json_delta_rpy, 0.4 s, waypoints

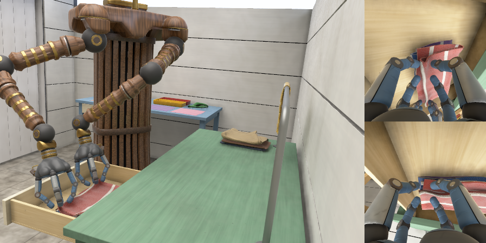R 516 -498 746, 44 13 -89, 11 98 19, 45, tips 0 -32 179, 32 0 179, 0 32 179, -32 0 179. L 376 -321 746, 43 12 -89, 11 98 19, 46, tips 0 33 179, 33 0 179, 0 -33 179, -32 0 179. Base. Camera 1642 -675 1343, -82 53 -22, 53 85 7

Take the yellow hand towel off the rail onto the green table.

{"right": {"position": {"x": -3.5, "y": -2.8, "z": 2.8}, "thumb": {"thumb_x": 0.0, "thumb_y": 0.2, "thumb_z": 0.3}, "index": {"index_x": 0.1, "index_y": 0.0, "index_z": 0.0}, "middle": {"middle_x": 0.1, "middle_y": 0.2, "middle_z": 0.5}, "ring": {"ring_x": -0.1, "ring_y": 0.1, "ring_z": 0.0}}, "left": {"position": {"x": -3.5, "y": -2.9, "z": 3.0}, "grip": 0.23, "thumb": {"thumb_x": 0.0, "thumb_y": -0.4, "thumb_z": -0.1}, "index": {"index_x": -1.0, "index_y": 0.0, "index_z": 0.0}, "middle": {"middle_x": 0.0, "middle_y": -0.3, "middle_z": -0.1}, "ring": {"ring_x": -0.1, "ring_y": -0.2, "ring_z": -0.1}}}
